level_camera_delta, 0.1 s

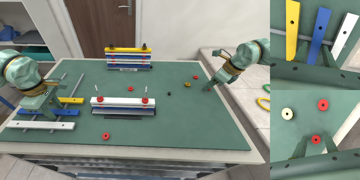R 356 394 403, -18 96 22, 73 -1 68, 44. L -315 389 256, -1 100 1, -4 1 -100, 41. Base. Head -4 46. Camera 425, 0 73 69, 100 0 0

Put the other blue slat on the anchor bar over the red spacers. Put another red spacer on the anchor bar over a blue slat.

R500503500 L500503500500500500500 B500500500
